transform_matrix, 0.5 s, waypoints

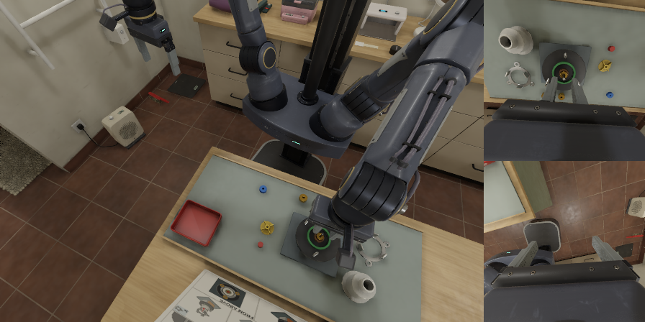R 381 -336 281, 0 0 -100, 0 -100 0, 110. L 504 266 133, 1 0 -100, 19 -98 0, 27. Base. Camera 722 190 662, -43 -32 -84, -57 82 -2
right matrix: 1.000 -0.001 -0.002 0.381 -0.001 -1.000 0.001 -0.336 -0.002 -0.001 -1.000 0.281; gripper: 0.110
left matrix: 0.983 0.186 0.006 0.504 0.186 -0.983 -0.003 0.266 0.005 0.004 -1.000 0.133; gripper: 0.027
base: 0.000 0.000 0.000

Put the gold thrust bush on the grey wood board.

right matrix: 1.000 -0.001 -0.001 0.381 -0.001 -1.000 0.000 -0.336 -0.001 0.000 -1.000 0.281
left matrix: 0.981 0.195 0.002 0.504 0.195 -0.981 0.000 0.267 0.002 0.000 -1.000 0.093
